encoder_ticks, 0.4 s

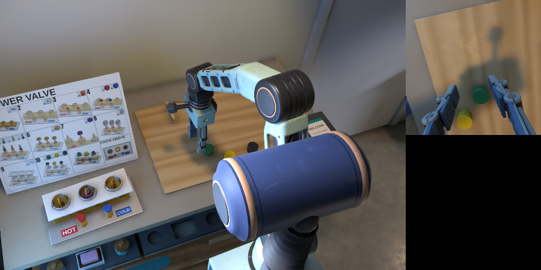R joints 4 21 12 109 -5 50 -82, 478 43 108, 0 1 -100, 100 3 0, 53. Torso joints 348. Base. Camera -262 390 1193, 55 -27 -79, -39 -92 5
2099,2288,2180,3291,1992,2619,1111,53,348,0,0,2048

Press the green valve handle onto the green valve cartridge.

2149,2327,2162,3302,1983,2566,1045,53,348,0,0,2048
